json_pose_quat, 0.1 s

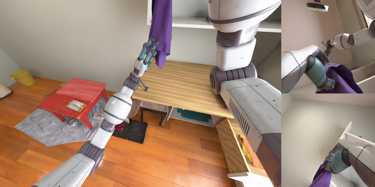R 757 -73 1431, 61 20 -77, 73 23 64, 0, tips 20 46 154, 31 61 154, 7 61 153. L 727 -71 1165, 55 -60 58, 64 -15 -76, 70, tips 21 -13 153, 30 -103 155, 6 -103 154. Base. Head 0 46. Camera 228 0 1353, 69 0 -72, 0 -100 0
{"right": {"position": [0.757, -0.073, 1.431], "rotation": [0.199, 0.556, 0.759, 0.276], "gripper": 0.000, "thumb": [0.020, 0.046, 0.154], "index": [0.031, 0.061, 0.154], "middle": [0.007, 0.061, 0.153]}, "left": {"position": [0.727, -0.071, 1.165], "rotation": [0.474, -0.083, 0.450, -0.752], "gripper": 0.070, "thumb": [0.021, -0.013, 0.153], "index": [0.030, -0.103, 0.155], "middle": [0.006, -0.103, 0.154]}, "base": [0.000, 0.000, 0.000], "head": [0.000, 0.804]}

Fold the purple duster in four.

{"right": {"thumb": [0.025, 0.078, 0.140], "index": [0.028, 0.041, 0.146], "middle": [0.007, 0.055, 0.150]}, "left": {"gripper": 0.071, "thumb": [0.021, -0.012, 0.153]}, "head": [0.001, 0.804]}
